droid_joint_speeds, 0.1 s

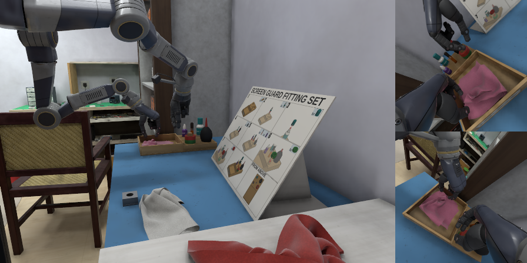R joints -13 88 -124 35 -36 52 120, 552 131 111, 0 -15 -99, -1 99 -15, 12, tips 15 33 124, 24 60 125, 6 60 125, -10 40 66, -22 39 59. L joints 87 11 -84 107 12 -71 -8, 456 245 50, 0 7 -100, -99 13 1, 17, tips 15 -24 124, 15 -69 125, 6 -43 74, -10 -40 66, -22 -39 60. Torso joints 625. Base. Camera 363 -831 310, 27 94 -23, 96 -27 0

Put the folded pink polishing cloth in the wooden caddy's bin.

[0.01, 0.01, 0.00, 0.01, 0.00, -0.01, 0.00, 0.87, 0.000, 0.000, 0.000, 0.000, 0.000, 0.000, 0.000, 0.000, 0.000, 0.000, 0.000, 0.000, 0.000, 0.000, 0.000, 0.78, -0.10, -0.71, 0.01, -0.03, 0.31, -0.07, 0.83, 0.003, -0.027, 0.005, 0.002, 0.022, 0.000, 0.000, 0.000, 0.000, 0.000, 0.000, 0.000, 0.000, 0.000, 0.000, -0.001, 0.000, 0.000, 0.00]
